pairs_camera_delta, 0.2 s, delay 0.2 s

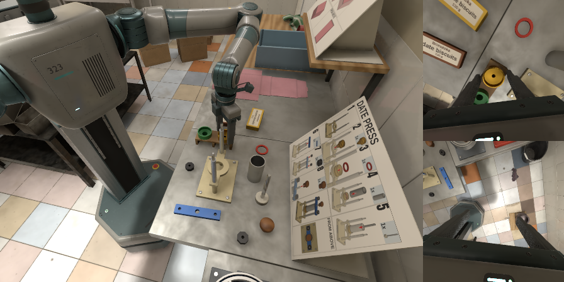R -348 132 206, 3 66 75, -61 61 -51, 128. L 53 -26 821, 4 66 75, 45 66 -60, 72. Base. Camera 1473, -3 -66 -75

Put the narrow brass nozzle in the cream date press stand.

R: position x=+0 y=+0 z=+0 rotation rx=+0.0 ry=+0.0 rz=+0.0 | L: position x=-1 y=+0 z=+0 rotation rx=-0.1 ry=+0.0 rz=+0.0 grip=-24 | base forward=+0 left=+0 turn_left=+0.0
